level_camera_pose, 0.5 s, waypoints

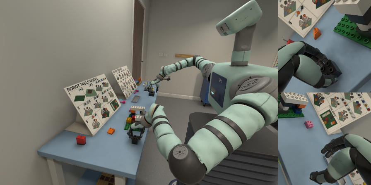R 137 351 1033, 0 100 0, -97 0 -22, 45, tips 12 10 104, 18 68 105, 3 68 105. L 5 463 576, 1 100 0, 96 0 -26, 26, tips 13 -19 104, 17 -58 105, 3 -58 105. Base. Camera 483, 2 33 94, 100 -5 0
R534588508500600500403500478045t500500500i500500500m500500500 L501616394501600500596500474026t500500500i500500500m500500500 B500500500

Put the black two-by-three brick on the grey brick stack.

L501614394501600500596500474011t503471489i499520493m501511496
